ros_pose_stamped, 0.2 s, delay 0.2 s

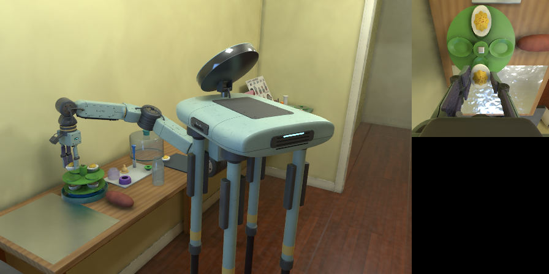R 486 534 162, 0 0 -100, -86 -51 0, 40. Base. Camera -940 686 755, 83 -46 -33, -48 -88 3
pose: {position: {x: 0.4856, y: 0.5337, z: 0.1624}, orientation: {x: -0.870, y: 0.493, z: 0.002, w: 0.002}}
gripper: {position: 0.0403}
base: {forward: 0.0000, left: 0.0000, turn_left: 0.000}

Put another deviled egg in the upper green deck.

pose: {position: {x: 0.4852, y: 0.5335, z: 0.1231}, orientation: {x: -0.870, y: 0.493, z: 0.002, w: 0.001}}
gripper: {position: 0.0394}
